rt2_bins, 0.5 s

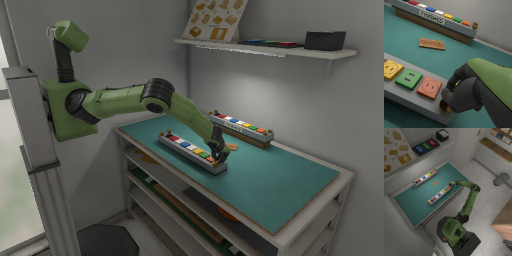R 517 -427 899, -4 28 -96, 100 7 -2, 0, tips 26 60 115, 21 70 122, 3 67 125, -10 43 56. Base. Camera -176 -1115 1483, 58 72 -40, 78 -62 1

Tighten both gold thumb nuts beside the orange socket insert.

0 128 129 136 128 124 138 255 128 128 128 128 125 131 129 126 129 128 128 128 128 128 128
